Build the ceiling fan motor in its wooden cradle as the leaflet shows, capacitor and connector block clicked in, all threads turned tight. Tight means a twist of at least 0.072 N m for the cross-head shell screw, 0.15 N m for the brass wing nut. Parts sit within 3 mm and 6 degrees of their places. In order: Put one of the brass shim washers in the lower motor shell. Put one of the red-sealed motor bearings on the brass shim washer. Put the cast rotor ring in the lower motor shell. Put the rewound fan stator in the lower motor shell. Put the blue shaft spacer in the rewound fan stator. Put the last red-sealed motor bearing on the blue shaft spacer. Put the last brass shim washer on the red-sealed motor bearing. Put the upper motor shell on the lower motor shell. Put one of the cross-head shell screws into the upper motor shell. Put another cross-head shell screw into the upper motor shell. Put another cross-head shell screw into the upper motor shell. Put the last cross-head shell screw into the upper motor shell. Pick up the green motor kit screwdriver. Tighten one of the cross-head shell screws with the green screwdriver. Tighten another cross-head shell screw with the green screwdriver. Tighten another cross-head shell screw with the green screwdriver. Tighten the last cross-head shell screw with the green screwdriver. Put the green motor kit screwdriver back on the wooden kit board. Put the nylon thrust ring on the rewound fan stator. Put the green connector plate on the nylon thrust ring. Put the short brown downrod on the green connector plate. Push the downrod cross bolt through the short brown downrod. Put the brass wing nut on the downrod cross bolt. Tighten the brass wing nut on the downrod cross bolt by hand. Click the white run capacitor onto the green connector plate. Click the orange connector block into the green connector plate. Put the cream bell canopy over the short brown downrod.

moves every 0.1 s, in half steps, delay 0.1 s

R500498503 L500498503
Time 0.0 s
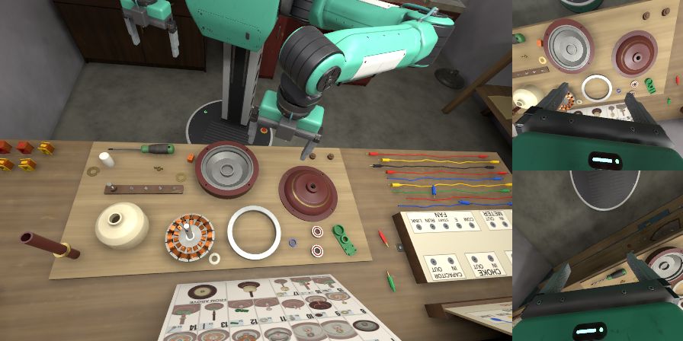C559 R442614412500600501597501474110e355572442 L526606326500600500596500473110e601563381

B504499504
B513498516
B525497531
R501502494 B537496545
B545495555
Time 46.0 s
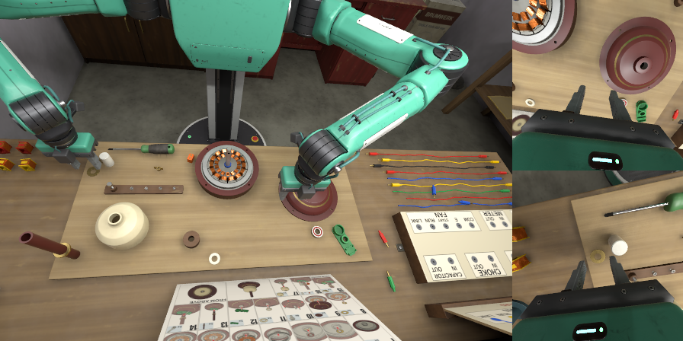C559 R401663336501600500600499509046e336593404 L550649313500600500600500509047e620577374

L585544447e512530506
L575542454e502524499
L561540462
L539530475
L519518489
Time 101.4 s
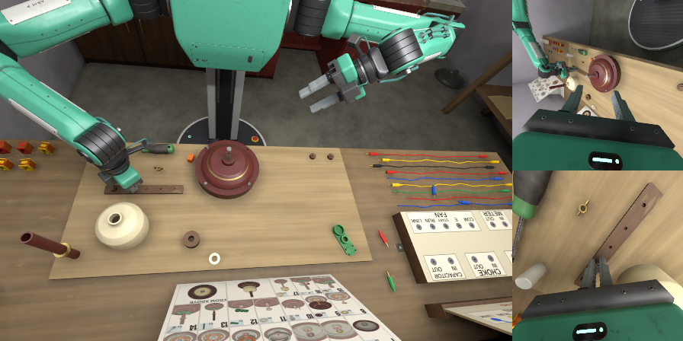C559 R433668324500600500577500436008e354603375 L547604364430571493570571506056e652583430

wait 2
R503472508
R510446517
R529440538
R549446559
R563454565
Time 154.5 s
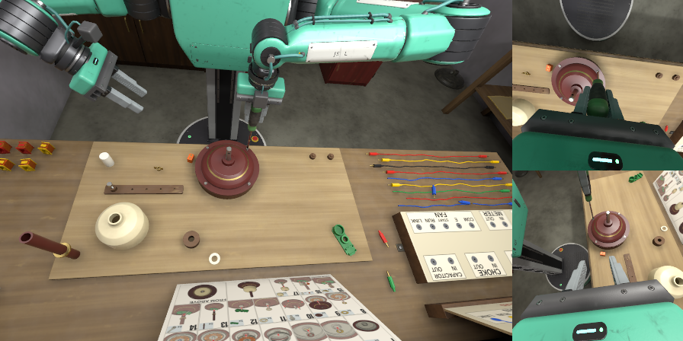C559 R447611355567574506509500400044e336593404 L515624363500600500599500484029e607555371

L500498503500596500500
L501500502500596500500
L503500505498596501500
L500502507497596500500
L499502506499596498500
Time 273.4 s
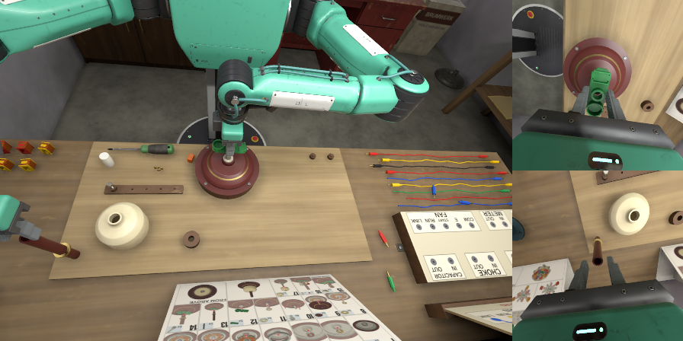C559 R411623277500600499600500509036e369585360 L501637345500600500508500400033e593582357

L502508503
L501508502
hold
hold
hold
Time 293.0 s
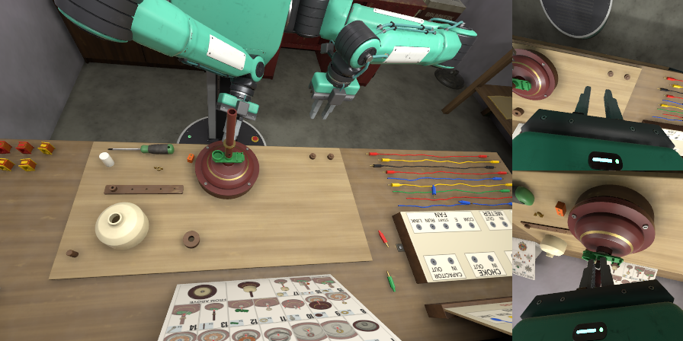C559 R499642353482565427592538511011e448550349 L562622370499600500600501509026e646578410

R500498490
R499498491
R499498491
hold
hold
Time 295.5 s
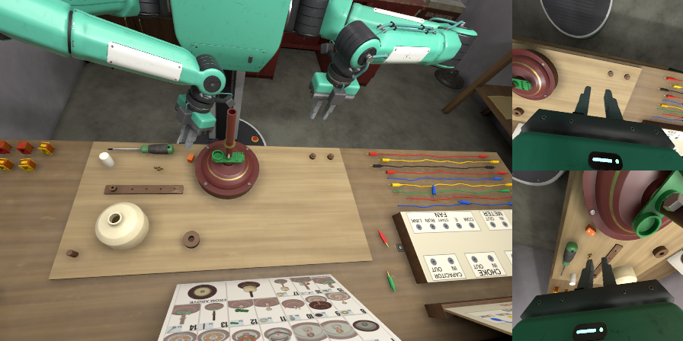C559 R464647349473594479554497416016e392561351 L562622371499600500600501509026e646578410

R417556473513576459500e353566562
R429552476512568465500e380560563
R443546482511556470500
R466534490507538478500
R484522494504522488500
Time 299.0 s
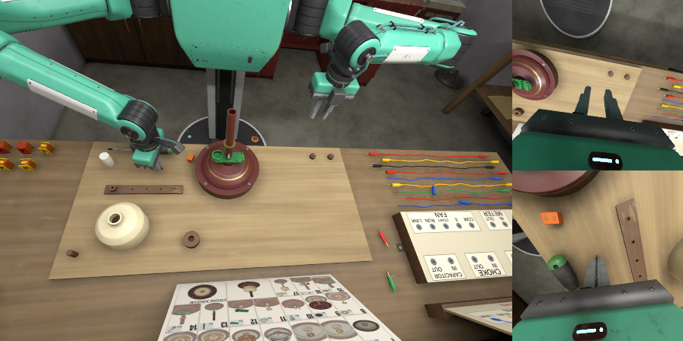C559 R447668343500600500491500400002e362580366 L562622370500600500600501509026e646578410

R503446508522490472500
R500430510535486456500
R496424512544484444500
R494420512548482437500
R492418513548480437500
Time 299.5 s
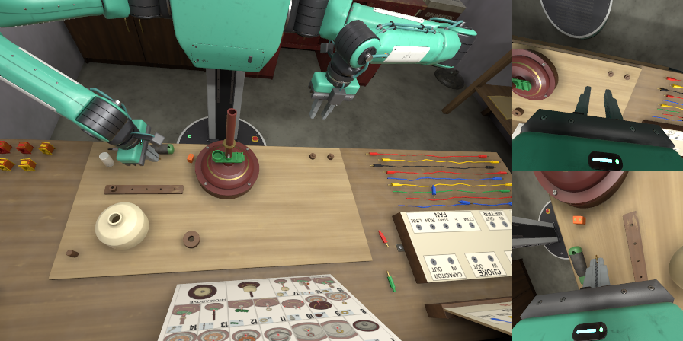C559 R447652345533590529507529404002e350584379 L562622371499600500600501509026e646578410

R489416512549480438500e493526510
R486412512551480437500
R485410510551480437500
R481412508549480438500
R480426507542482446500
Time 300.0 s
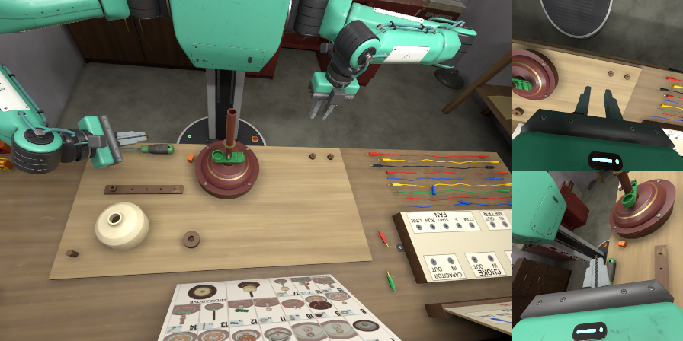C559 R443629347562537569547552429002e349592380 L562622370500600500600501509026e646578410

R482442505533486457500
R486466505524490471500e511516488
R493488505516494484500
R498498504507496493500
hold
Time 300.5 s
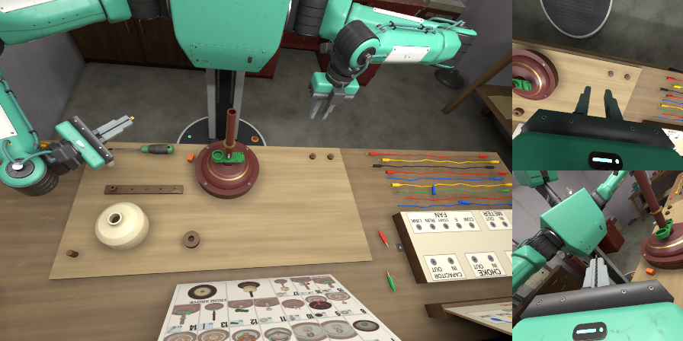C559 R439619348561501579568550447002e351597378 L562622370500600500600500509026e646578410

hold
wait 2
B500499503
B500497511
B500494523
B500490535
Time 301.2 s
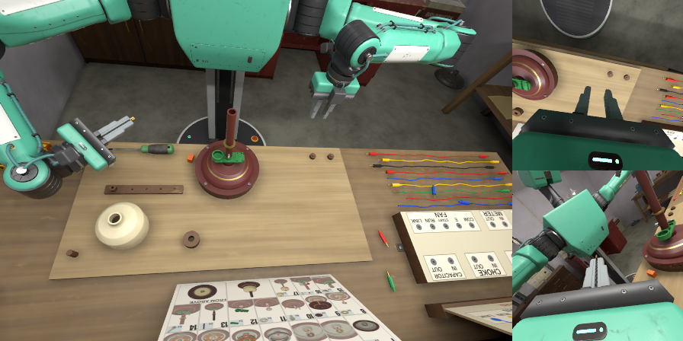C559 R441619346559500581570549448002e353597373 L563622372500600500599500511026e646578415

B501487546
B501484556
B501482564
B501481570
B502480575
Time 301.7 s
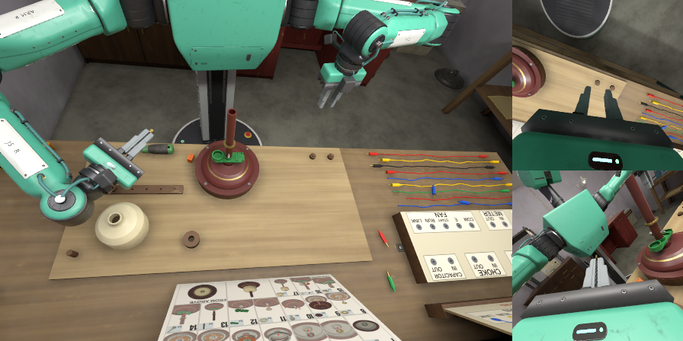C559 R457619337542500591579549464002e367597343 L572622387500600500595500531026e644578448

B502479578
B502478579
B501479576
B501481571
B501482565
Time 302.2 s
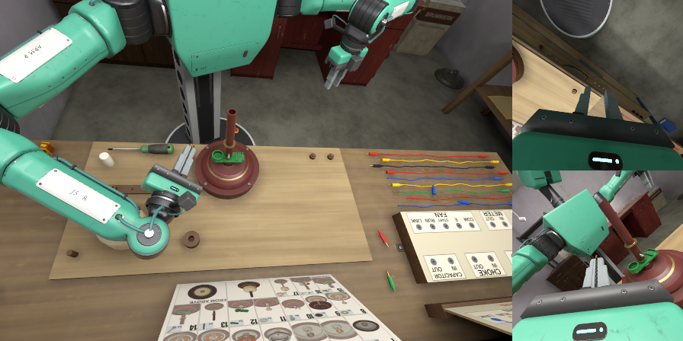C559 R483619330514500599586549488002e394597311 L579622411500600499582500557026e631578490

B501484558
B501487549
B501490538
B501492527
B500496514
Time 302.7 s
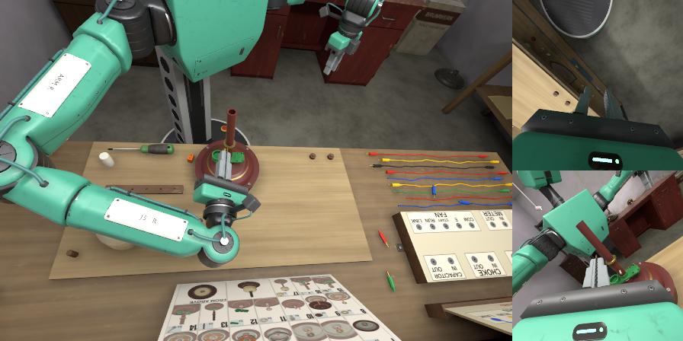C559 R500619330495500600587549504002e415597295 L579622427500600499570501571026e617578512

hold
hold
R500498503
hold
hold
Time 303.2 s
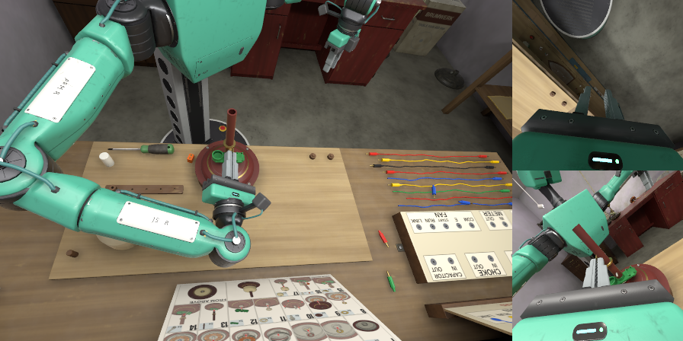C559 R502619330494500600587549505002e416597295 L579622428500600499569501572026e617578513

hold
hold
R498526501500500517500 L471504476490506500500
R498554501498500536500 L443510450483512500500
R497572500497500548500 L426514433478514501500
R497578500497500551500e525510497 L418514426476516500500
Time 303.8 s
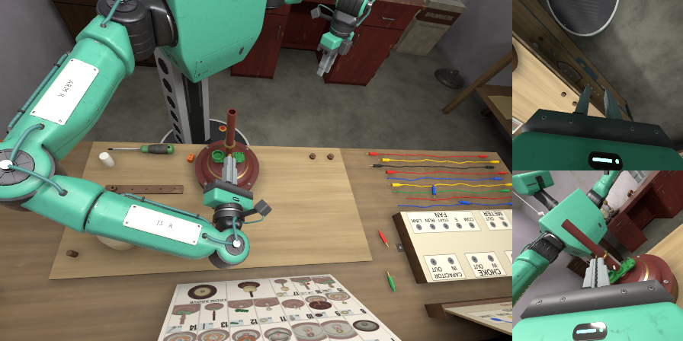C559 R501629330494500600573568505002e418599295 L570624419500599489574508567026e619578503

R496566508497500544500 L415514425473518500500
R497544517497500534500 L415514425471518501500e508500404
R498524521497500524500 L413514425471516501500
R497510517499500516500 L413512425474516501500
R499502508 L411512423474518501500
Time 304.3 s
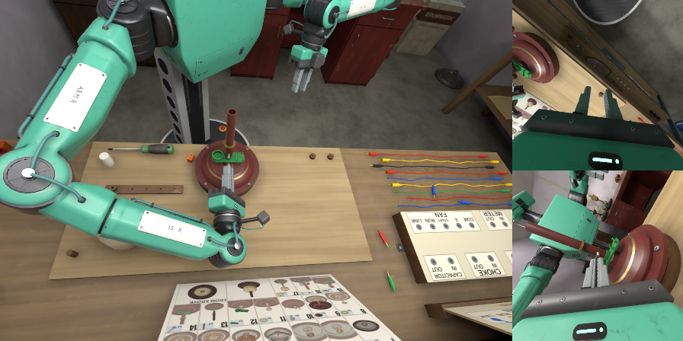C559 R501640333494500600550586503002e421600294 L547628398496594466583522551026e621578475

R501498504 L411512423471518501500
L413514425471518501500e480526392
L415512428471516501500e475524398
L414512426471516501500
L414514423473518500500
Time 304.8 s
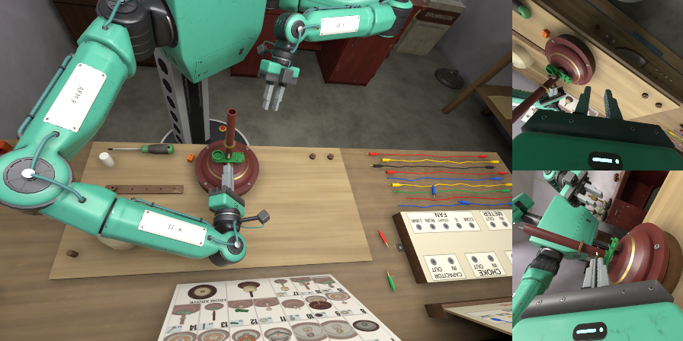C559 R501640333494500600550587503002e421600294 L524631377489583445590533530026e615585445

R500498503 L414516423473518500500
L419514427473516500500e459544421
L429514435476514500500e462540436
L441514444478512501500e465540451
L463512462484510499500e478528472
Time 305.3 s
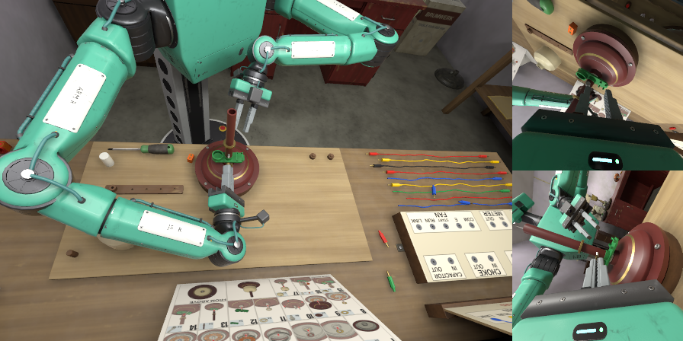C559 R501640333494500600550586503002e420600294 L503636358479569430592537509026e603596424

L482510478490506500500e490520490
L496506491
L499500498
hold
hold
hold
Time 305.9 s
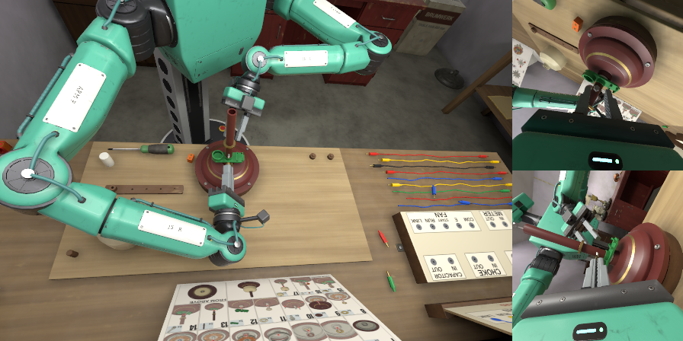C559 R501640333494500600550586503002e421600294 L501637355478566428593537505026e602598422

hold
hold
R501498504 L503498505
hold
L502498506
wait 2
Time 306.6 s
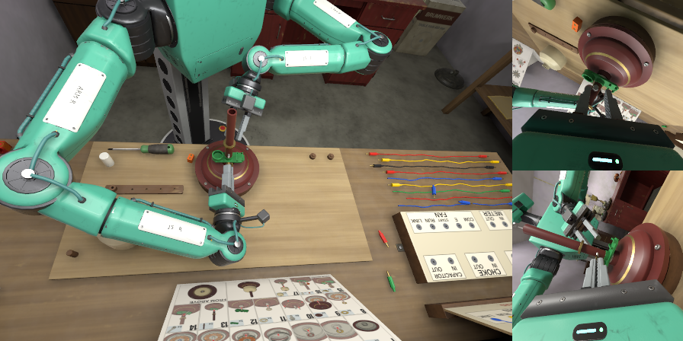C559 R501640333494500600550586503002e421600294 L501637355478566428593537505026e602598422

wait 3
R500496510 L492512489
R499496516500502500500 L485524476
R499496513 L488522476
L495514486
L498506494
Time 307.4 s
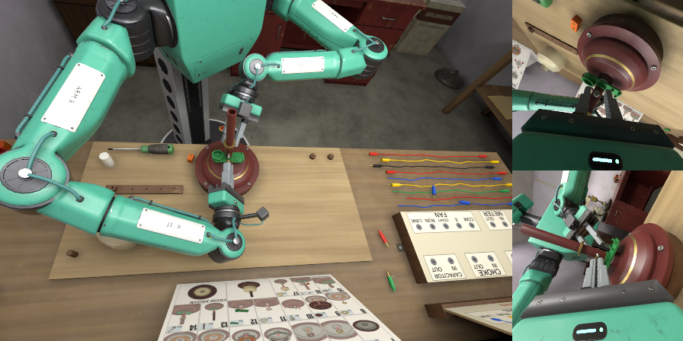C559 R501640335495500600550586503002e420600295 L499641351478566428593537505026e599602419

hold
hold
L500498503500500500474
hold
hold
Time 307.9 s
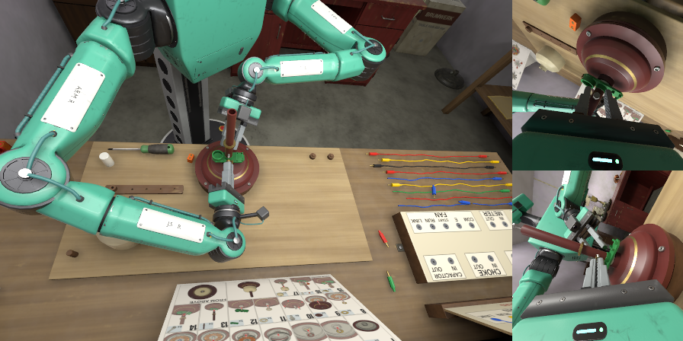C559 R501640335494500600550586503002e420600295 L499642350478566428593537505012e599602419

hold
hold
L502498499
L500498497
L500498497
hold
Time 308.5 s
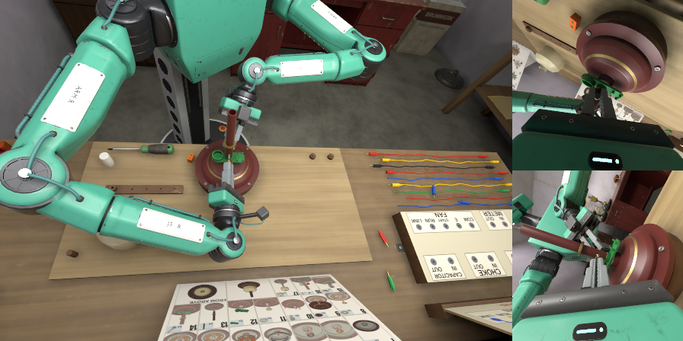C559 R501640335494500600550586503002e420600295 L499642349478566428593537505011e599602419

hold
hold
R501498504
R500500510
R499500513
R499498513
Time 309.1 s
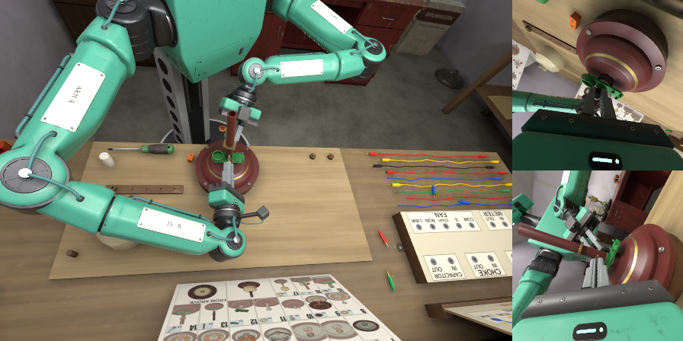C559 R501640336494500600550586503002e420600295 L499642349478566428593537505011e599602419

R499498513
R499498513
R499498513
R499498513
R498498511
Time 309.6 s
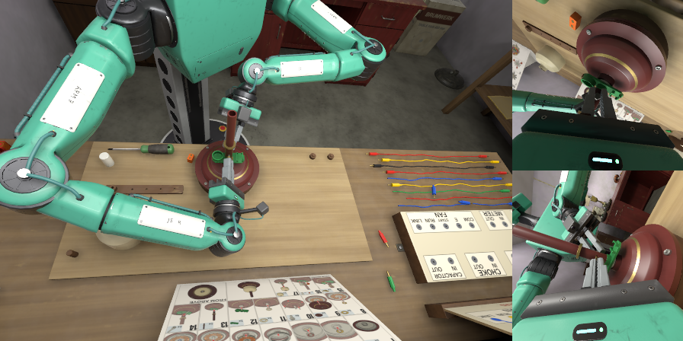C559 R501640339495500600550586503002e419601295 L499642349477566428593537505011e599602419

R500498500
R500498500 L500498500
hold
hold
hold
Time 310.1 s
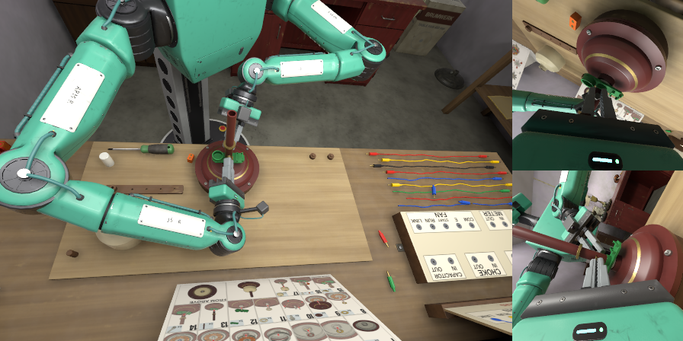C559 R501640339495500600550586503002e419601295 L499642349478566428593537505011e599602419

hold
R498498504498498501500
R496498505499498508500
R496498505497500548500
R496498505495500589500
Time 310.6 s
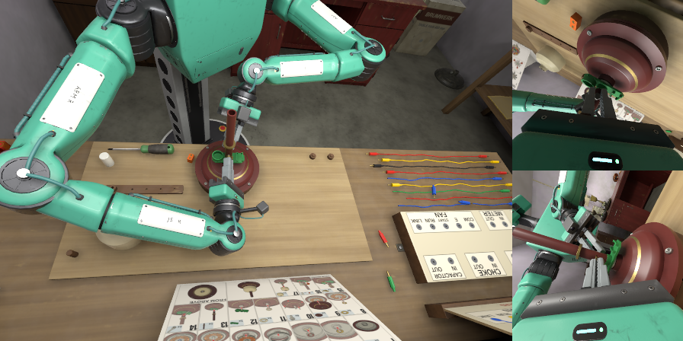C559 R500640339495500600537593502002e419600295 L499642349477566428593538505011e599602419

R499498506494498612500e523464494
R499498506494498617500
R499498506493500618500e528460495
R498498504493500618500
R498498504493500615500e513484498
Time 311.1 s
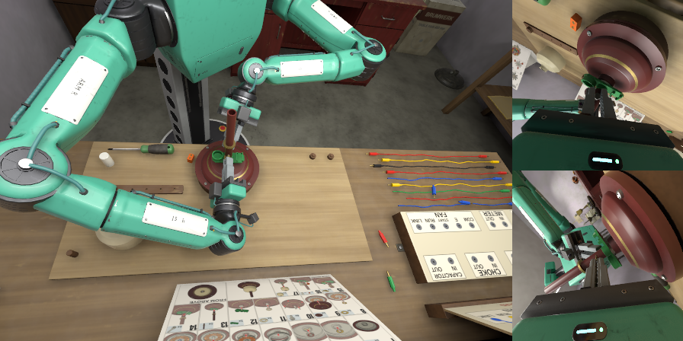C559 R500640339494500600437578496002e424590293 L499642349477566428593538505011e599602419

R501500504493500615500e503500500
R500500503493500618500e504500499
R500498503494500617500e503502500
R499500506493502615500e502500499
R498500504493500615500e503498500
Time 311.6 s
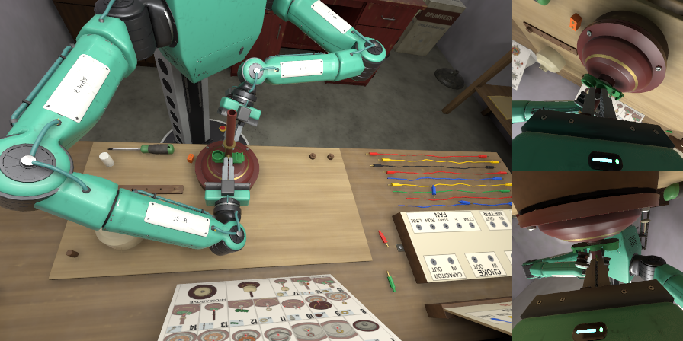C559 R500640339494500600402482494002e425590293 L499642349477566428593537505011e599602419

R498500504493500618500e506502501
R498500504493500615500e504502499
R498500504493500615500e503504500
R498500504493498615500
R498500504494498617500
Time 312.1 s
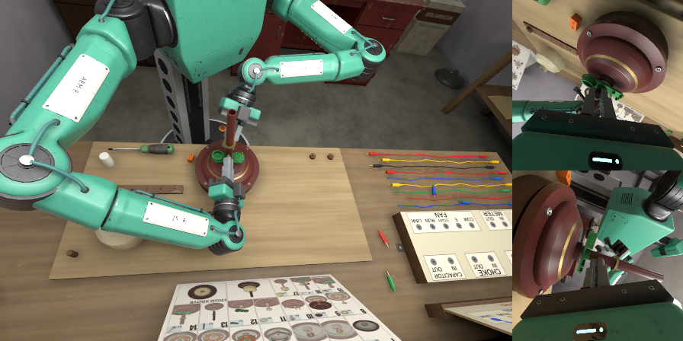C559 R500640339495500600470404498002e425589293 L499642349477566428593538505011e599602419

R500498503494498607500
R499498498496498567500
R498498494497498524500
R498500494
hold
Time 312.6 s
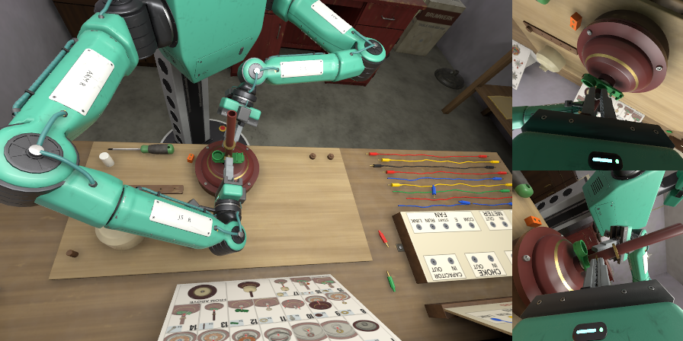C559 R501640339494500600521402502002e429583293 L499642349477566428593538505011e599602419

hold
R497500500500500500529
R498500504500500493500
R500498507501498450500
R500496507504498404500
R500498503506500383500
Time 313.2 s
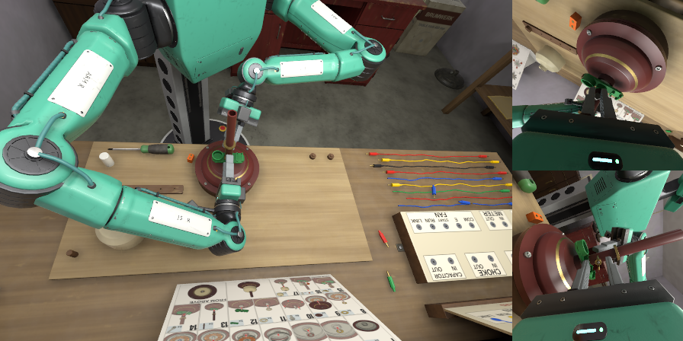C559 R500640339494500600497400500031e426588293 L499642349478566428593537505011e599602419

R498498501505500379500
R498498501505500382500
R500498503505498382500e483536504
R500498503505498382500
R500498503505498379500
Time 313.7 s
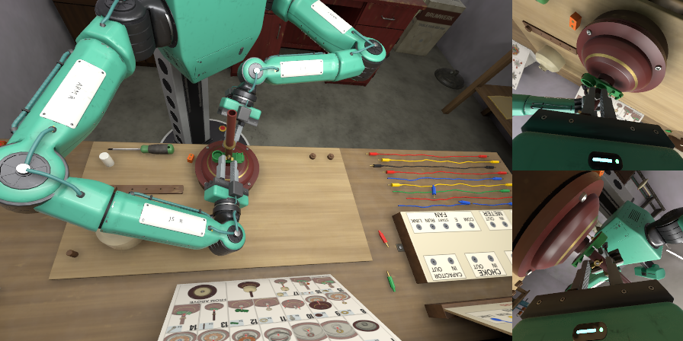C559 R500640339494501600409459494031e420599294 L499642349478566428593537505011e599602419

R500498503506500381500
R500498503507500382500e492530506
R500498503506498381500
R500498503505498379500
R500498503506500381500
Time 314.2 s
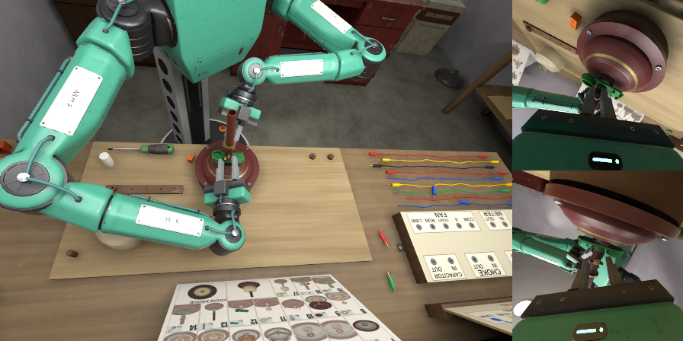C559 R500640339493501600424565495031e416608296 L499642349478566428593537505011e599602419

R500498503506500388478
R500498503503500432500
R500498503500500476500
R500498503499500496500
R501498504500500507500
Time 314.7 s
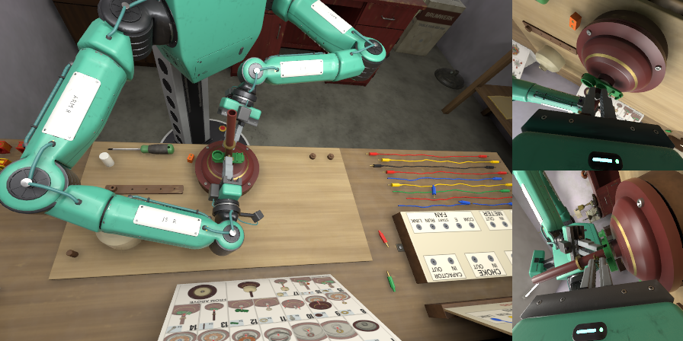C559 R500640339494501600479598498008e414613298 L499642349478566428593537505011e599602419

R501498504499500550500
R500498503496500596500e513470491
R501498502493502618497
R501500502492502621500
R500500503493500622506
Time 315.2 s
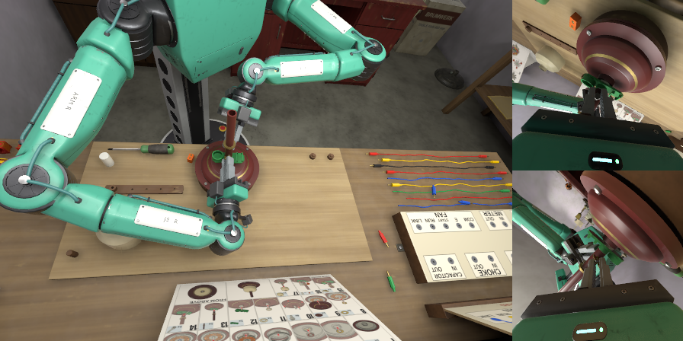C559 R500640339494500600422562495003e416606296 L499642349477566428593537505011e599602419

R500502503494500619500e519466492
R500500503493500618500
R500498503494500619500
R500498503494500619500e524460493
R500498503494500619500
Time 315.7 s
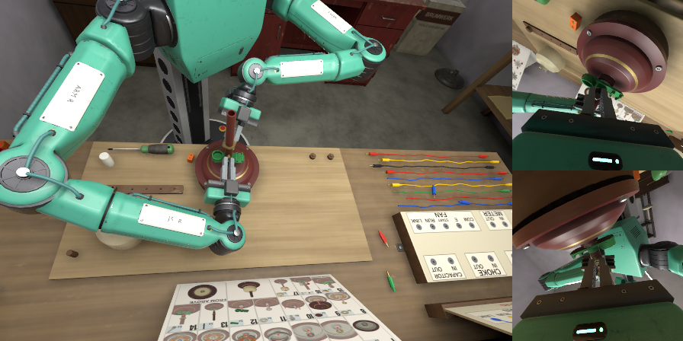C559 R500640339494500600410456495008e421596294 L499642349477566428593538505011e599602419

R500498503494500619500
R500498503494500619500
R500498503495500621500
R500498503494500612523e533456499
R500498503495500569500
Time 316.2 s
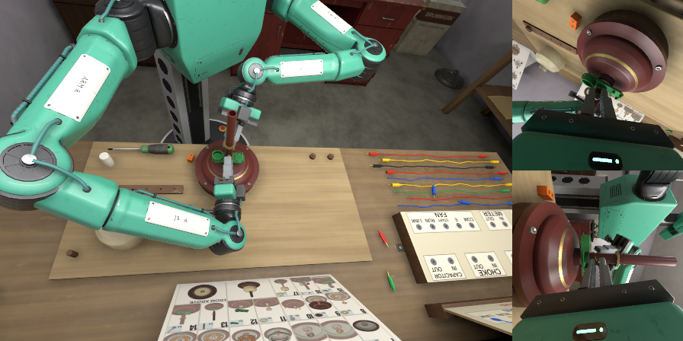C559 R500640339494500600500400500008e428585293 L499642349477566428593537505011e599602419

R500498503498500526500
hold
R500498503500500490500
R501498504501500450500
R500498503505500406500
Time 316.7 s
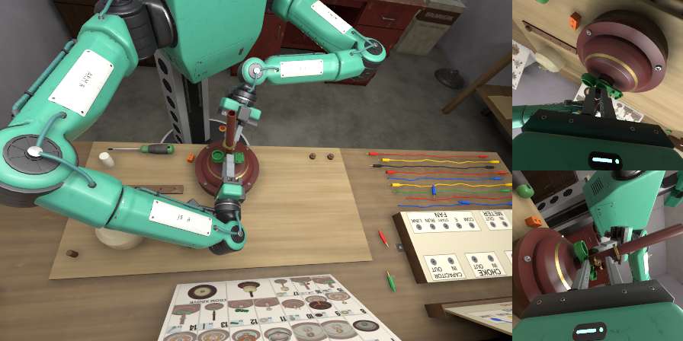C559 R500640339494500600514401501031e427586293 L499642349478566428593537505011e599602419

R498498501506498383500
R498498501505498382500
R500498503505500379500e485538503
R500498503507500378500
R500498503506500381500
